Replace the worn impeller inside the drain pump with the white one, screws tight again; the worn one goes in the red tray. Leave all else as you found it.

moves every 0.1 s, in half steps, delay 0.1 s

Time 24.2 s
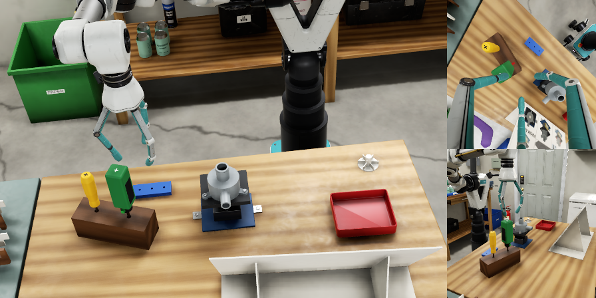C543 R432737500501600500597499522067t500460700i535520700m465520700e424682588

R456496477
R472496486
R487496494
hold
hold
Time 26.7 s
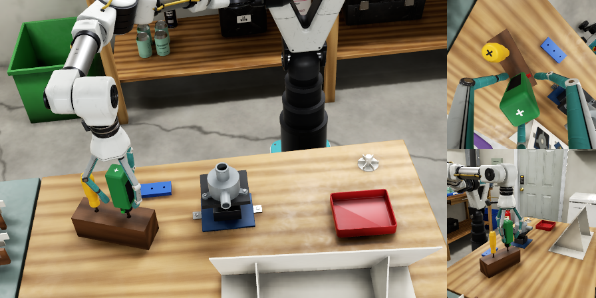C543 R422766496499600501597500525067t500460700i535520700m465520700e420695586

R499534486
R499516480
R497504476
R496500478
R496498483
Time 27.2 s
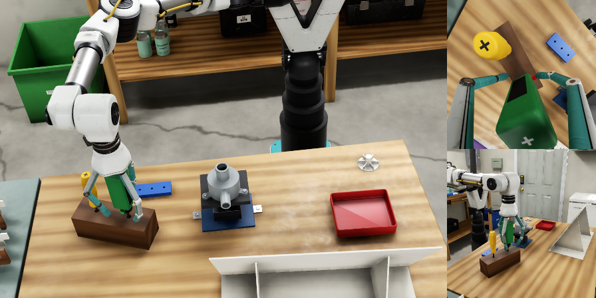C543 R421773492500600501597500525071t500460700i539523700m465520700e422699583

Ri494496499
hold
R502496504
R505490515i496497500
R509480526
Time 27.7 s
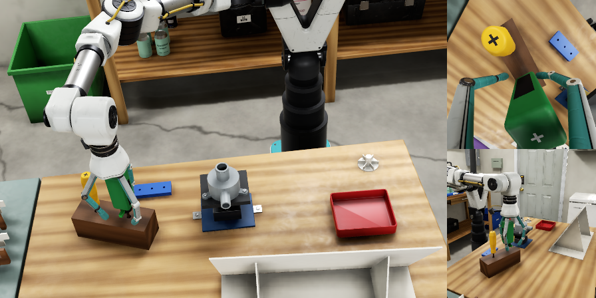C543 R420773490500600500597500525069t500460700i537522700m465520700e424700580

R510466531i496497499
R509456526500494500500i499500500
R507464517500462500500i501501500
R505478510500424500500
R503492505500396500500
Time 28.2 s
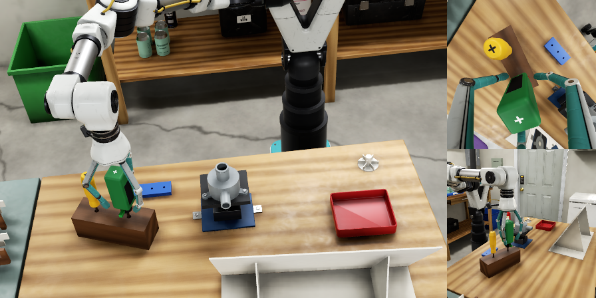C543 R422767495499600500594501535067t500460700i534520699m465520700e420697585

R502498504500384500500
R502498504502380501500i501500500e505504491
R502498504502386501500
R503496503500418500500
R503498503500454500500
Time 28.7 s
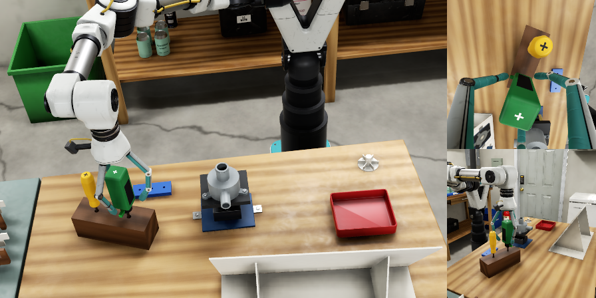C543 R422766495499600500539500592067t500460700i535520699m465520700e420697585

hold
hold
hold
hold
Rt500506500i495498500m505497500
Rt500512500i490495500m510495500
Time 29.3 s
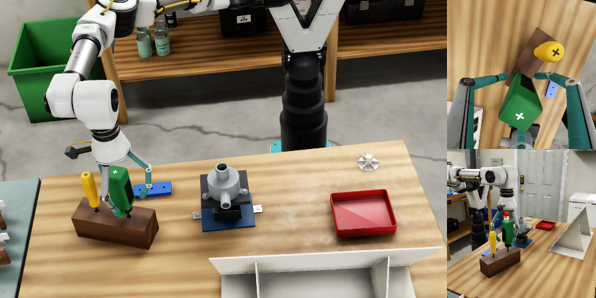C543 R422766495499600500527500596067t500460700i535520699m465520700e420697585

Rt500512500i490494500m511494500
Rt500513500i490494500m511494500
Rt500506500i501500500m501500500
Rt500507498i490495497m510495497
Rt500521492i471483489m529483489
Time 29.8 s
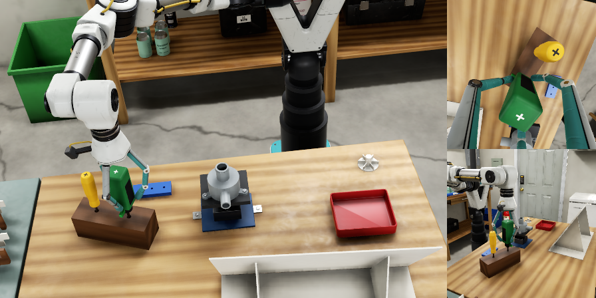C543 R422766495499600500527500596046t500474700i527516700m474515700e420697585

Rt500534486i454473479m545473478
R502484504t500537484i450472475m549471474
R502464504
R503440503t500533487m549472474
R505424504
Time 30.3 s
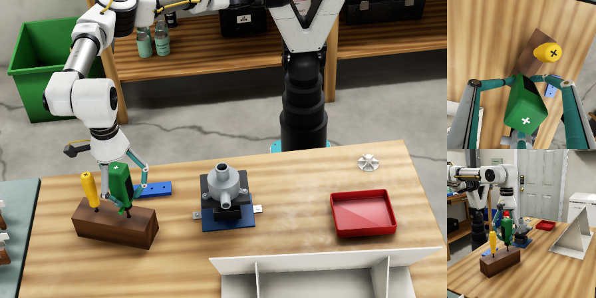C543 R421764495500600500527500596039t500479697i524515699m476514699e420697585

R506414502i451472475m550472474
R504408501
R512400505
R522390506
R546388511
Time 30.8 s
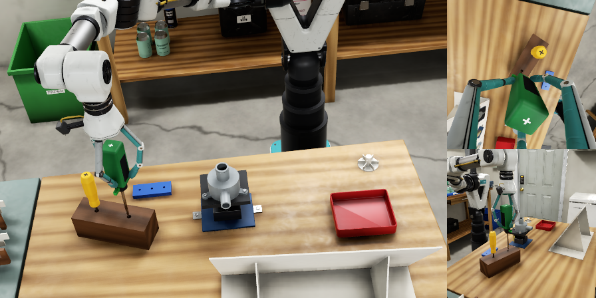C543 R422747495500600500527500596039t500479697i525515699m477514699e423691584

R577396515i450473475m550473474
R608418520e527458497
R626440523e523466499
R636456527e521472497
R641466528t500532488i449473474m551473474e524478491
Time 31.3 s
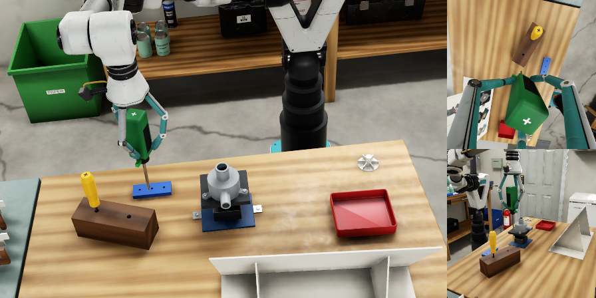C543 R440729497499600500527501596039t500479697i525515699m477514699e429681584

R642468526e529478488
R642468526e536476484
R642468526e540476482
R643470525e545478479
R638490525t500531488i449474474m551474473e542486476
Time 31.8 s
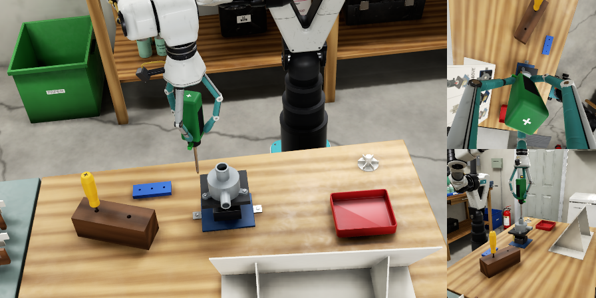C543 R469723502499600500527501596039t500479697i524515699m477514699e435675582

R632518523e534500477
R608552520e520514477
R575582515e502530480
R539588510i448474474m552475473e488534487
R516576506e484532491
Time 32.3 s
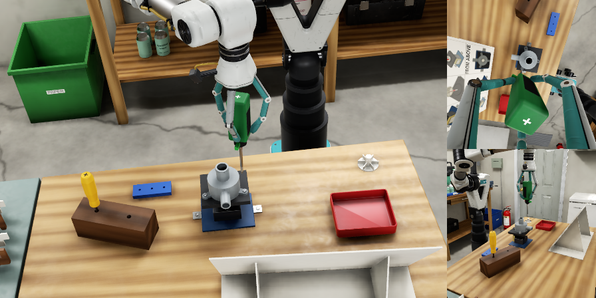C543 R492731505499600500527500596039t500479697i524515699m477514699e441675577

R506550505e487522497
hold
hold
R503498503t500530489i447475474
hold
hold
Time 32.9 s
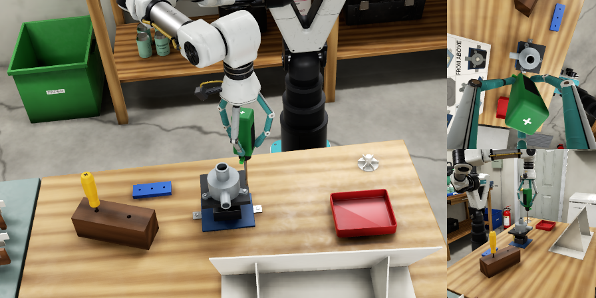C543 R493740506499600500527500596039t500479697i524516699m477515699e439678576

R494504500504500498500i447475473m553475472
R489512498507500498500
R487516497508500497500
R491516498
R497514500
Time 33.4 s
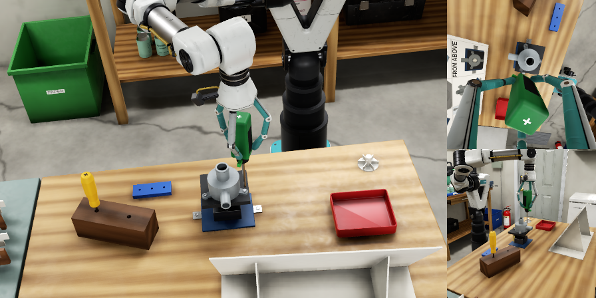C543 R491743505501600504527496596039t500479697i524516699m477515699e439680576

R500510503t500529490m554476472
R503508503
R503504503
R503502503
hold
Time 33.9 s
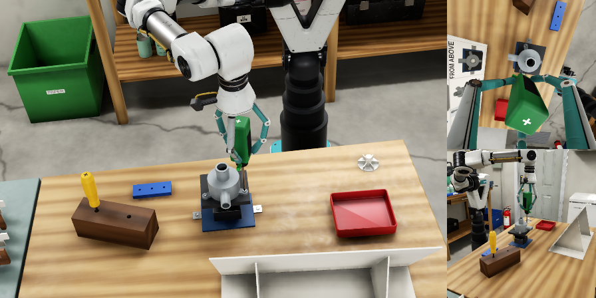C543 R491745505501600504527496596039t500479697i524516699m477515699e439681575

hold
R503504503
R502506504t500528490i447476473
hold
R500508503
Rt500527491i447476474m554477472
hold
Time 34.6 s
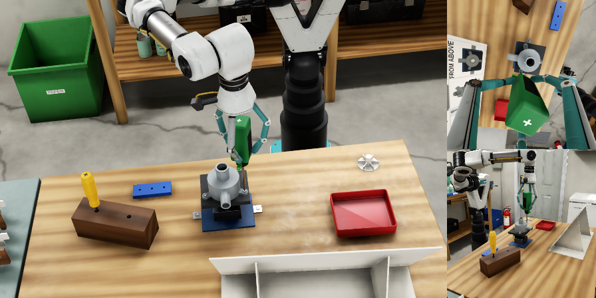C543 R491745505501600504527496596039t500479697i524516699m477515699e439682575

hold
R502508501
hold
R502508501t500526491i447477474
hold
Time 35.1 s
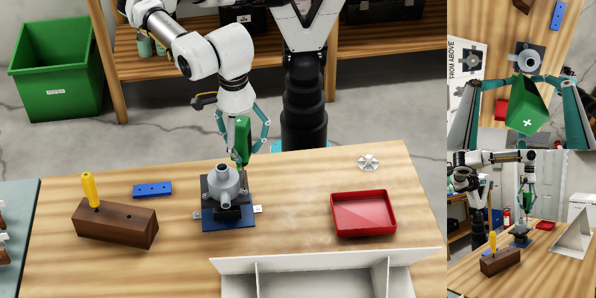C543 R491745505501600504527496596039t500479697i524516699m477515699e439682575

hold
hold
R502508501
Rt500525492m553478473
R502508501
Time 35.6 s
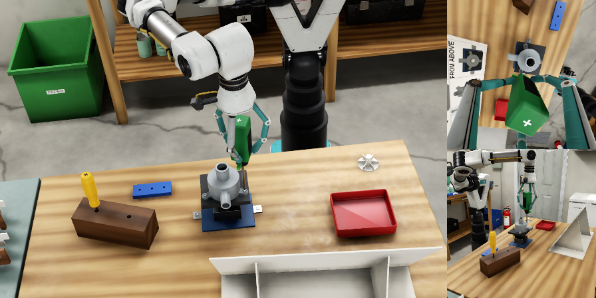C543 R491745505501600504527496596039t500479697i524516699m477515699e439682575

hold
R500508503m554478472
hold
R500508503
hold
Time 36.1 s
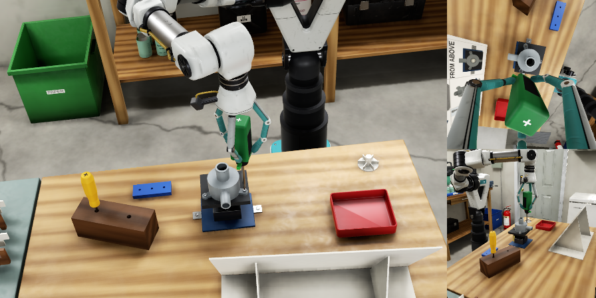C543 R491744505501600504527496596039t500479697i524516699m477515699e439682575

R502508501t500524493i447478474m553478473
hold
R502508501
hold
hold
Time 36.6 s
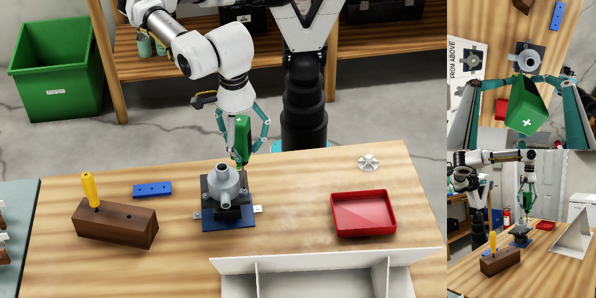C543 R491744505501600504527496596039t500479697i524516699m477515699e439681575

hold
R502508501
Rt500523493m554479472
hold
hold
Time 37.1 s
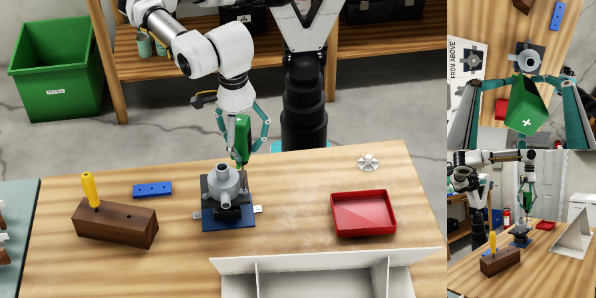C543 R491744505501600504527496596039t500479697i524516699m477515699e439681575

hold
hold
Ri446479473
hold
hold
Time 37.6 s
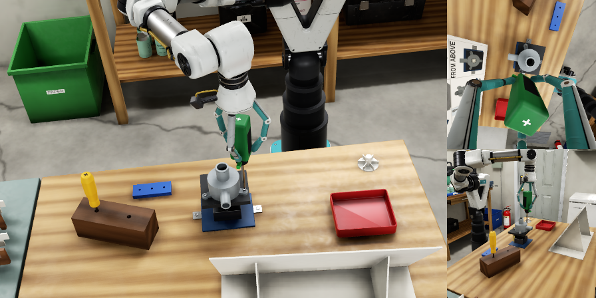C543 R491744505501600504527496596039t500479697i524516699m477515699e439681575

Rt500522494
R500506503
R500500503
R502494504
R502490504
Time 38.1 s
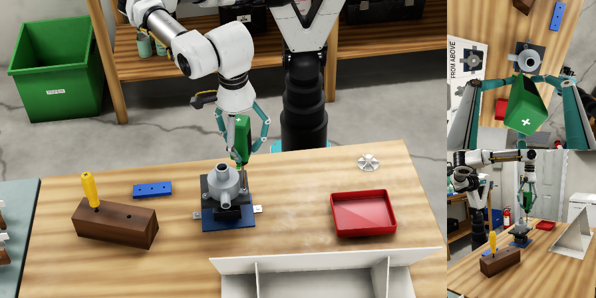C543 R491744505501600504527496596039t500478698i524516699m477515699e439681575

R502486504
R503478503
R505474510
R511476523m555480472
R513482540
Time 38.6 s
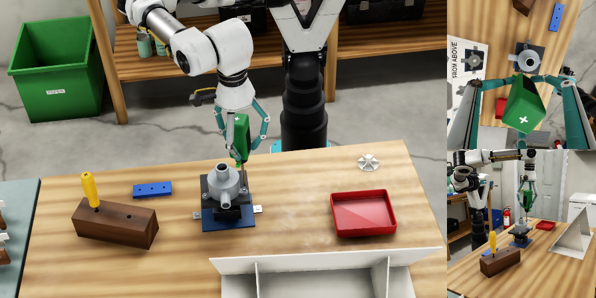C543 R491742505501600504527496596039t500478698i524516699m477515699e439680575

R508488558
R494492567
R476494570
R459496562e445506545
R445500547t500521494e446512543
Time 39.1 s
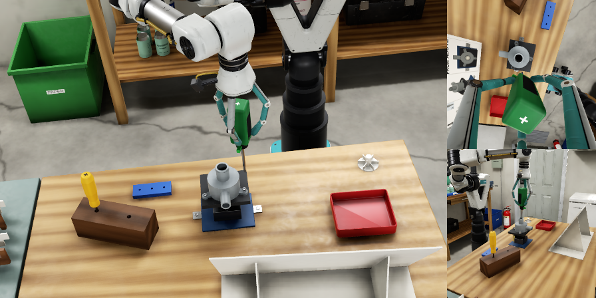C543 R490740516501600504527496596039t500478698i524516699m477515699e433679581

R443502532e454514537
R450508517e466514526
R465510506
hold
R495502503
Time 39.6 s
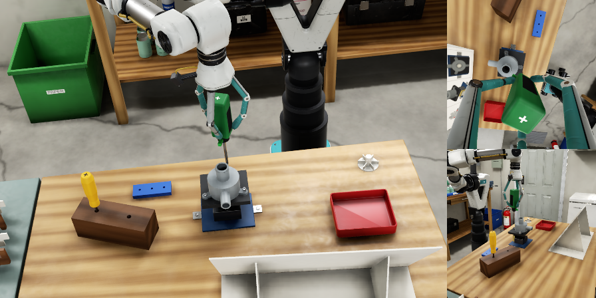C543 R480741522501600504527496596039t500478699i524515699m477515699e424681588

Ri445480473m555481472
hold
hold
R502500501495500503500
R500502500490500505500
R499506502
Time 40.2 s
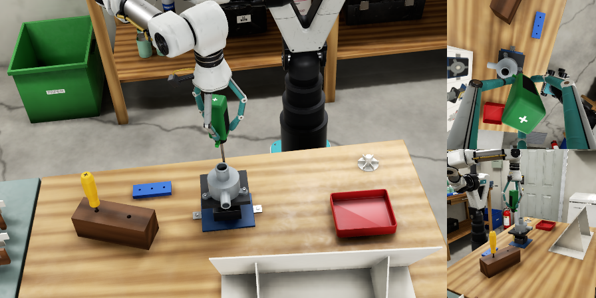C543 R478742522501600504527496596039t500478699i524515699m477515699e423682589

R499508502493500502500
R500512503
R502510501
R503508503i445481473
R503506503
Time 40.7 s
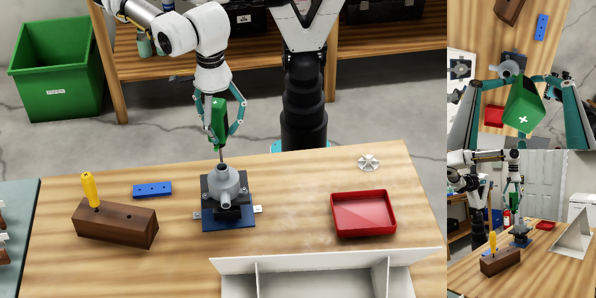C543 R478744521499600499527501596039t500478699i524515699m477515699e422683590

hold
hold
R502502501
R502506501
hold
R502508501
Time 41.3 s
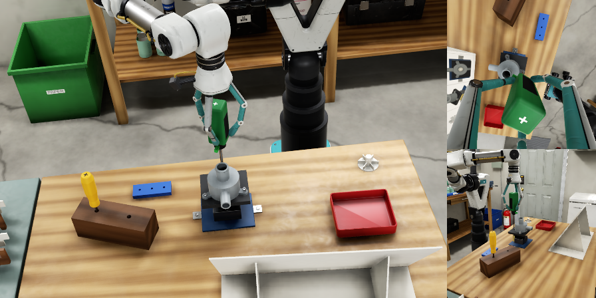C543 R478745521499600499527501596039t500478699i524516699m477515699e422683590

hold
hold
R500508503
hold
hold
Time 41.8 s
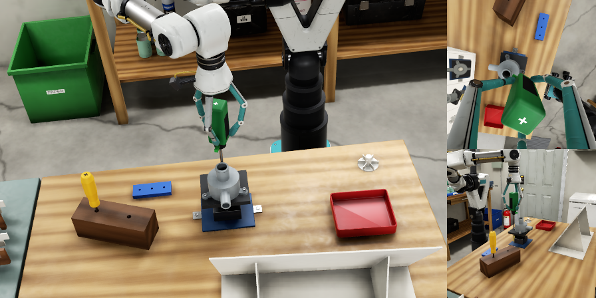C543 R478745521499600499527501596039t500478699i524516698m477515699e422683590

hold
R502508501
hold
hold
R500508500
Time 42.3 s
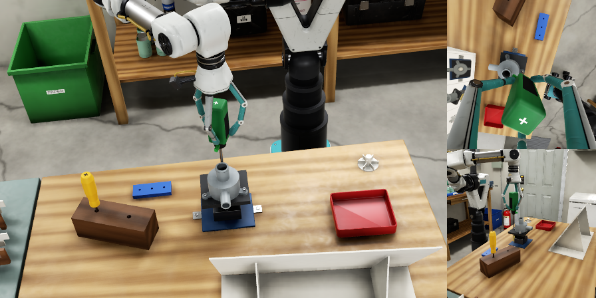C543 R478745521499600499527501596039t500478698i524516698m477515699e422683590

hold
R499508502
R500508503
hold
hold
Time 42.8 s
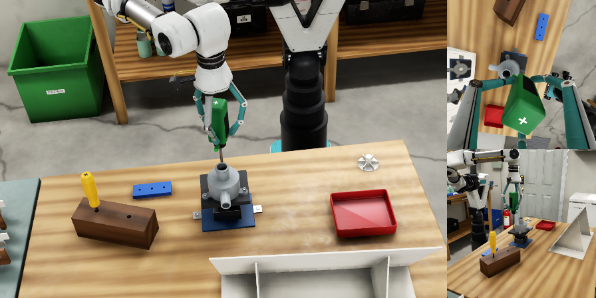C543 R478745521499600499527501596039t500478698i524516698m477515699e422683590

hold
R502508501
hold
hold
hold
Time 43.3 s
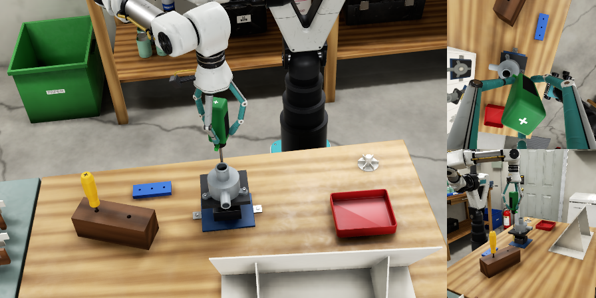C543 R478744521499600499527501596039t500478698i524516698m477515699e422683590

R499508502
hold
hold
hold
hold
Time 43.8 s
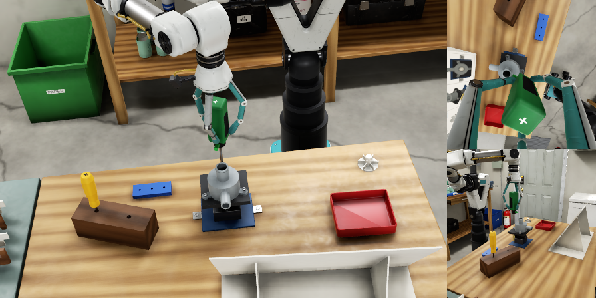C543 R478744521499600499527501596039t500478698i524516698m477515699e422683590

R502510501
hold
hold
R500502503
R500496503
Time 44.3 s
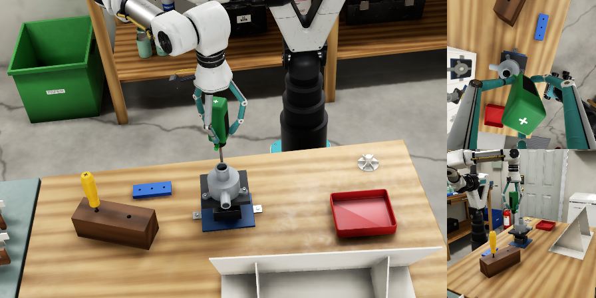C543 R478744521499600499527501596039t500478698i524516698m477515699e422683590

R500490503
R502486501
R503480503
R500474503
R488476505
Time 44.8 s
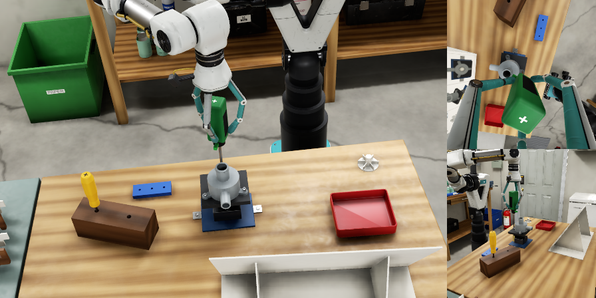C543 R478743521499600499527501596039t500478699i524516699m477515699e422682590

R469480502
R451488492
R440492477
R445494457
R457496443e517498480
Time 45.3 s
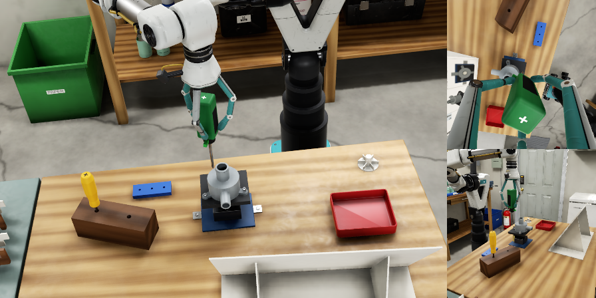C543 R471739520500600499527501596039t500478699i524516699m477515699e420683592

R480500432
R501502432
R515506444
R522508460
R517506480
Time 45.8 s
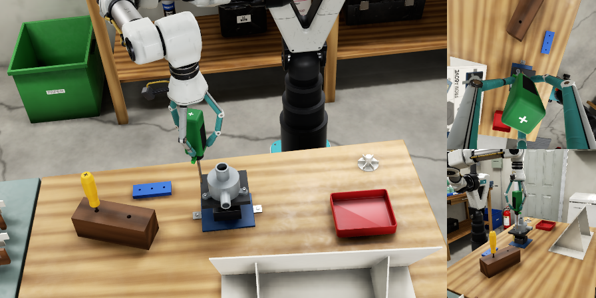C543 R466740507500600500527500596039t500478699i524516699m477515699e426682586

hold
hold
hold
R500502503
R500508503
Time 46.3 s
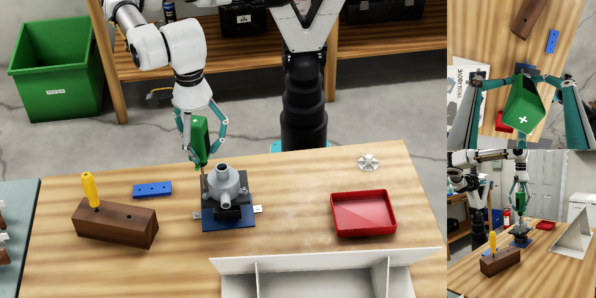C543 R468742504499600499527501596039t500478699i524516699m477515699e428682583

R500510503
R500510503
R502508501
R503508503
R503506503
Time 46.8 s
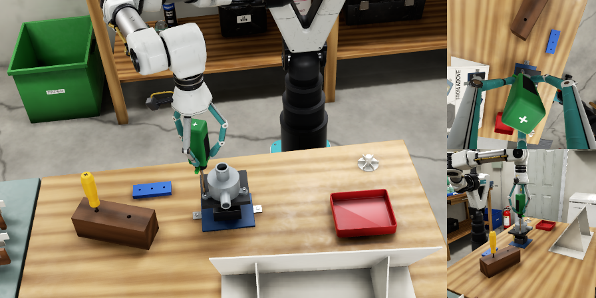C543 R467744504499600499527501596039t500478699i524516699m477515699e428684583

R503504503
hold
hold
R502504501
R500506503
hold
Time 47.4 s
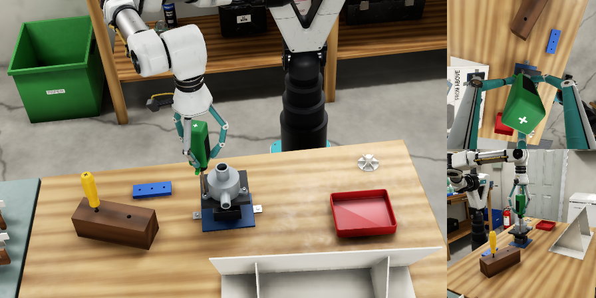C543 R467745504499600499527501596039t500478699i524516699m477515699e427684583

R500508503
R502508501
hold
hold
hold
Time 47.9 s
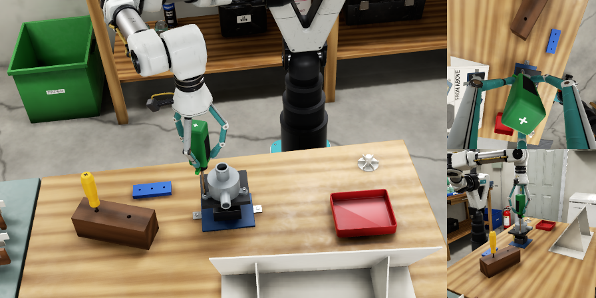C543 R468745504499600499527501596039t500478699i524516698m477515699e427684583

Rt500520494i445482473
hold
R500508503
hold
R500508503
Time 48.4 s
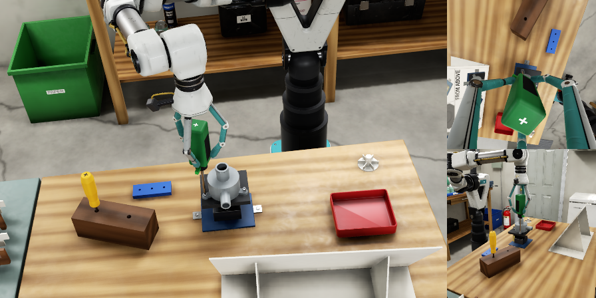C543 R468745504499600499527501596039t500478698i524516698m477515699e427684583

hold
R502508501
hold
R502508501
hold
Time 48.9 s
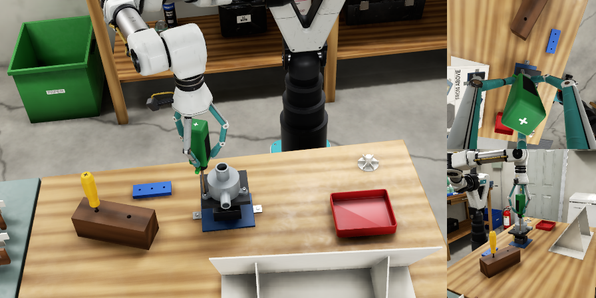C543 R468745504499600499527501596039t500478698i524516698m477515699e427684583

hold
R500508503
hold
R499508502
hold
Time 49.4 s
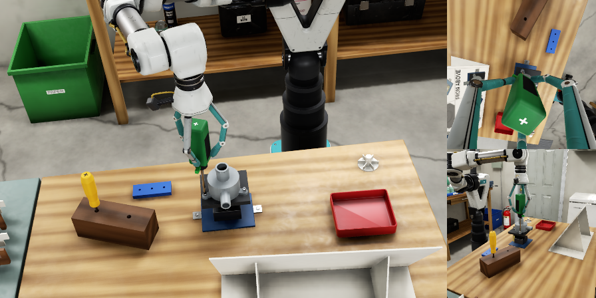C543 R468744504499600499527501596039t500478698i524516698m477515699e427684583

R500508500
R502508501
hold
hold
R500508503
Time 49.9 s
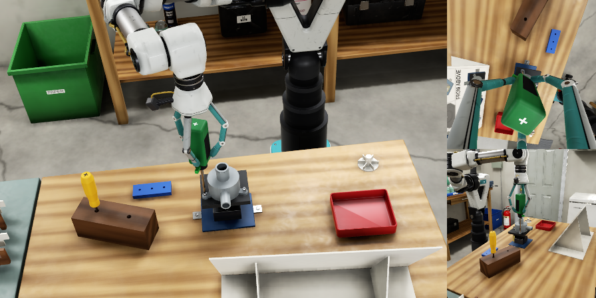C543 R468744504499600499527501596039t500478698i524516698m477515699e428684583

hold
R500508503
hold
R502508501
hold
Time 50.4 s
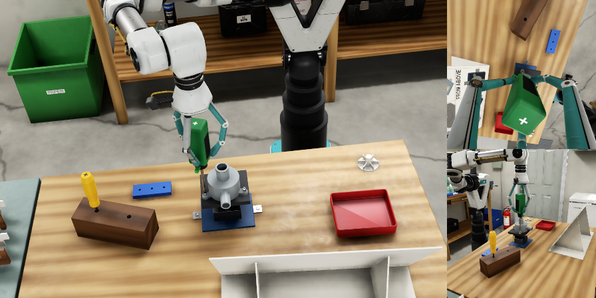C543 R467744504499600499527501596039t500478698i524516698m477515699e428684583

hold
hold
hold
hold
hold
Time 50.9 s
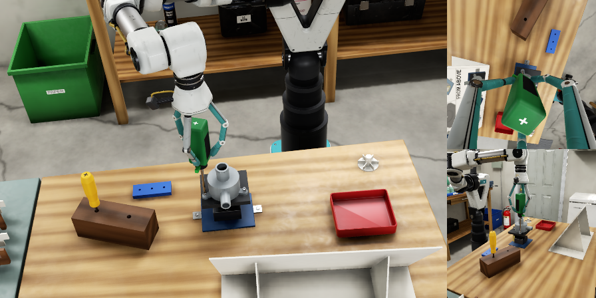C543 R468744504499600499527501596039t500478698i524516698m477515699e428684583

hold
hold
R500504503
R500498503
R500492503
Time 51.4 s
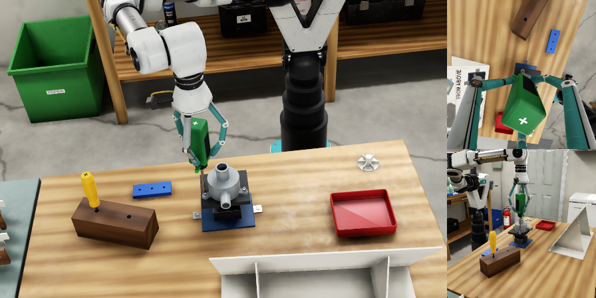C543 R467744504499600499527501596039t500478698i524516698m477515699e428684583

R502488501
R503482503
R502474504
R493468502
R477466499
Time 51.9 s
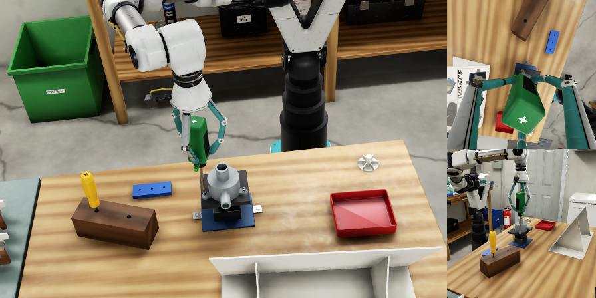C543 R467741504499600499527501596039t500478699i524516698m477515699e428683583

R447482491
R417500485
R392516480
R378522478e481522507
R372524476e485524502
